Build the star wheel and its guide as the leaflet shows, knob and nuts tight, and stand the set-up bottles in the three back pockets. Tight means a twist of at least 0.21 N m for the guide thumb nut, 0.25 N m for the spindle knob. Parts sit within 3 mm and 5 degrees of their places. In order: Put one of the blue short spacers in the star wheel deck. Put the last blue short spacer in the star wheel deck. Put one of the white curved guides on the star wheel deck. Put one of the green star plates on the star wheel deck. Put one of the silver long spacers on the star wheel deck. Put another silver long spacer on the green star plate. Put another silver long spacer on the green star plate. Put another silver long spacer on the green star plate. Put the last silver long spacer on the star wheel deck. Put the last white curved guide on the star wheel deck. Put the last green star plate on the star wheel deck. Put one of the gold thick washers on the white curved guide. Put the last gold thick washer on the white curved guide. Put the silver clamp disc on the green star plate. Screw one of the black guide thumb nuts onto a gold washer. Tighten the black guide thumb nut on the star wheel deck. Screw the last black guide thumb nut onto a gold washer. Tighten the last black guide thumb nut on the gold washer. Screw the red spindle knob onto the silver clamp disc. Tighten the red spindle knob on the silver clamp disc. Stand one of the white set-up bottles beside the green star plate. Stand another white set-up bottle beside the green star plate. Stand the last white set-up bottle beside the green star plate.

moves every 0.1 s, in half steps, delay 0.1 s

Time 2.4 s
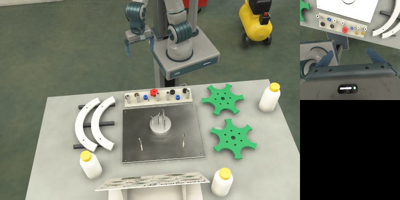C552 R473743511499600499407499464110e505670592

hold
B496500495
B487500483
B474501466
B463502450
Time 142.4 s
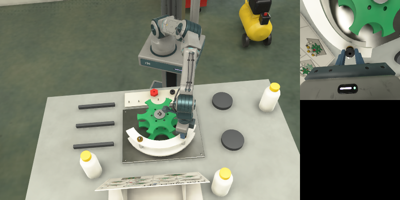C552 R521788418500600499542501591028e530711503

R499500499500608500500
R499500499500606500500
R499502499500600500514
R499500499500564500510
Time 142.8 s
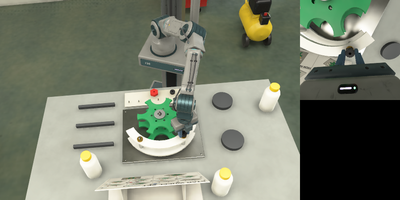C552 R521789418500600499594501534028e535714503

R500500500501524499500
hold
R500500500500492500500
R500500500500454500500
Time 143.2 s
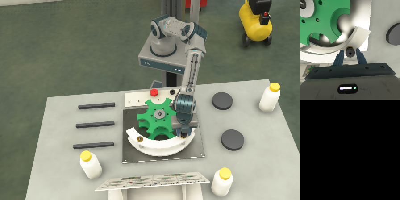C552 R521789418500600500600500507038e536715503

R500498500500414500500
R500496500500394500500
R500498500500390500500e486488500
R499500499500388500500
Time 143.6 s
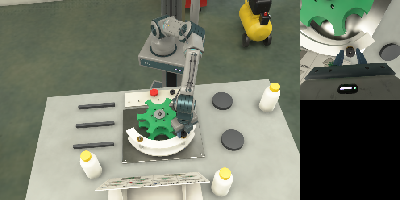C552 R521788417500600500577500564038e533713503

R500500500500388500500
R499500501500390500500
R499500501500390500500
R500500500500390500500
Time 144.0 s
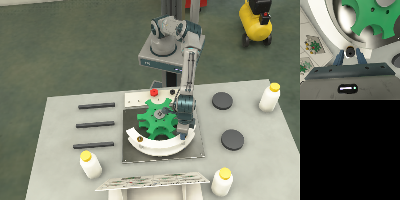C552 R521788417500600500516500599038e529711503

R500498500500390500500
R500500500500390500500
R500500500500390500500e482494499
R500500500501390499500
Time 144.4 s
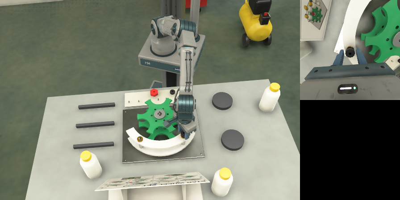C552 R521789417499600499431500572038e524708503

R501500501501390499500
R499500501500390500500
R499500501500390500500
R500498500500388500500
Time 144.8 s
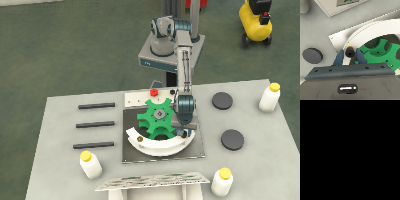C552 R521789418500600500400500499038e518707503

R499498499500388500500
R500500500500390500500e482498499
R500500500500390500500
R500500500500390500500
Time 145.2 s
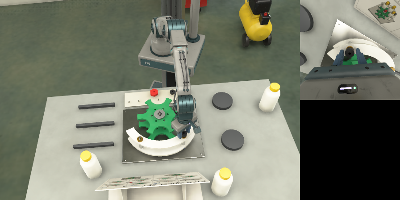C552 R521788417500600500425499433038e515706502

R497500500500390500500
R499500501500390500500
R501500501500390500500
R500500500500390500500
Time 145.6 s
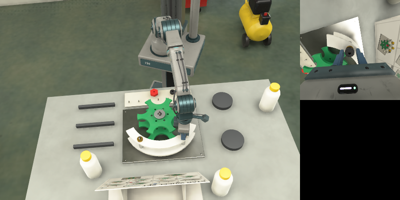C552 R520788417500600499498499400038e509706502

R500500500500390500500
R500500500501390499500e480504497
R500500500501390499500
R500500500500390500500
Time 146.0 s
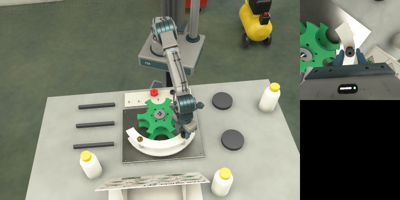C552 R521788417500600500571500430038e504707501

R499500501499396499500
R499500501500434500500
R500500500500476500500
hold
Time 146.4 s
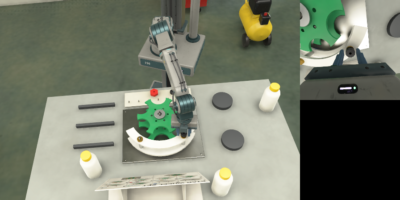C552 R520788417500600500600500492038e500708501

hold
R497500500500502500462
R500500500
R500500500500500500500
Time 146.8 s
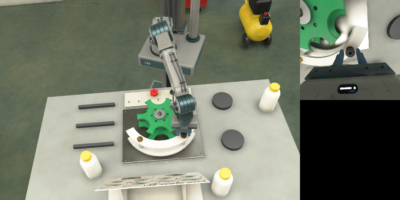C552 R521788417500600500600500492030e500708501

hold
R500500500500508500500
R500500500500546500500
R500500500500586500500
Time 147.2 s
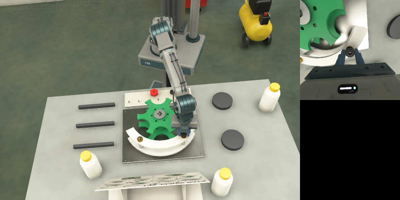C552 R521788417500600500600500490029e500708501

R500500500500606500500
R500500500500610500500
R500500500500610500500
R500500500500610500500
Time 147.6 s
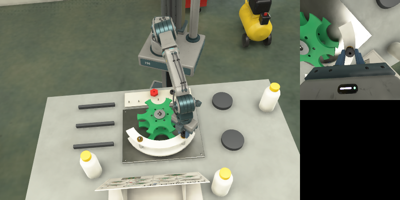C552 R521788417500600499569499428029e504707501

R500500500500610500500e531498502
R499500499500612500500
R499500499500612500500
R499500499500610500500
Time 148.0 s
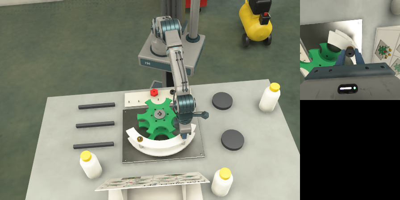C552 R521789417500600499484499401029e511706502

R499500499501610501500
R499500499500610500500
R499500499500610500500
R499500499500610500500
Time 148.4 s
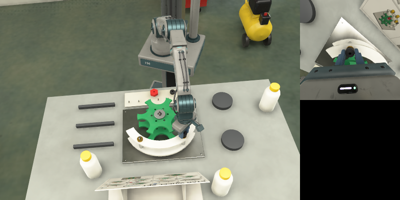C552 R521789418500600499417500444029e516706503

R499500499500610500500
R499500499500612500500
R499500499500612500500
R499500499500610500500e528510500
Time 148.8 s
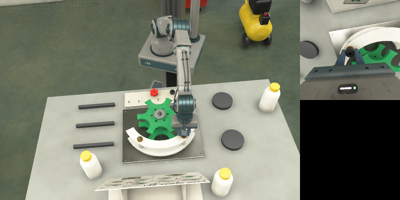C552 R521789418500600499401500513029e520707503

R499500499500610500500
R499500499500610500500
R499500499500610500500
R499500499500610500500
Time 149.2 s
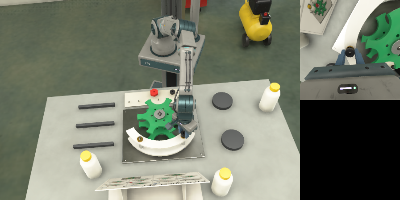C552 R521789418500600500441500581029e525709503

R499500499500612500500
R499500499500612500500
R499500499500610500500
R499500499500610500500e525516500
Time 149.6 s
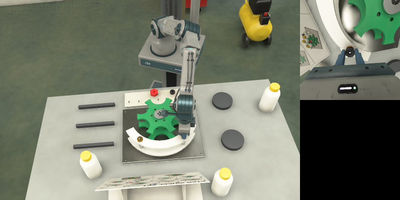C552 R521789418500600500520500598029e529711503

R499500499500610500500
R499500499501610501500
R499500499500610500500
R499500499500604500514
